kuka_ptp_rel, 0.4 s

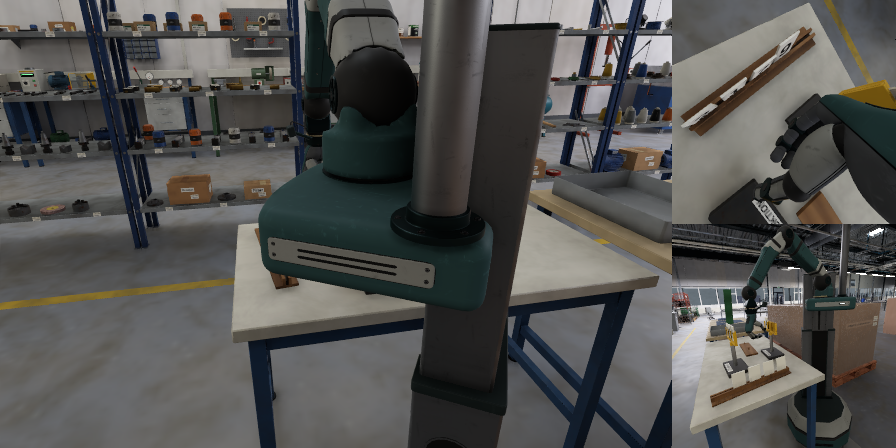R joints 57 46 102 33 -14, 314 -379 199, -44 40 -80, 59 -54 -60, 22, tips 14 4 125, 20 40 115, 5 42 112. Torso joints 777. Base. Camera -104 546 552, 34 -85 -39, -93 -37 -1

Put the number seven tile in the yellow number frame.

PTP_REL {A1 -8.75, A2 5.86, A3 -4.35, A4 -6.65, A5 -27.96}
GRIP(21.7)
